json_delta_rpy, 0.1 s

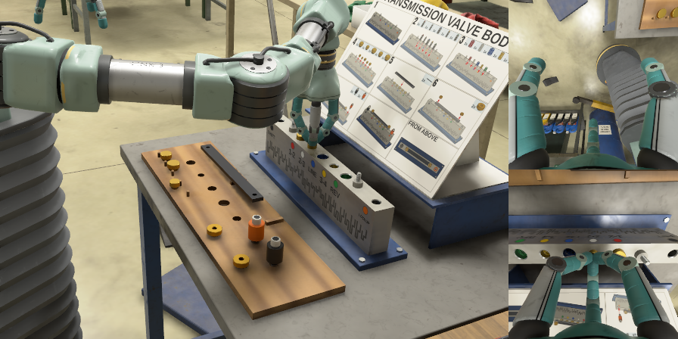R 547 -442 124, 1 0 -100, 85 53 1, 0, tips 0 -9 145, 6 3 144, -6 3 144. L 437 111 281, 0 0 -100, 0 -100 0, 142, tips 0 82 147, 71 -41 147, -71 -41 147. Base. Camera -411 -1007 644, 71 52 -48, 61 -79 4

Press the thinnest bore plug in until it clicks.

{"right": {"position": {"x": 0.1, "y": -0.2, "z": 2.1}, "grip": 0.11, "thumb": {"thumb_x": 0.0, "thumb_y": -1.5, "thumb_z": 1.0}, "index": {"index_x": 2.5, "index_y": 0.7, "index_z": 1.0}, "middle": {"middle_x": -2.2, "middle_y": 1.3, "middle_z": 1.5}}}
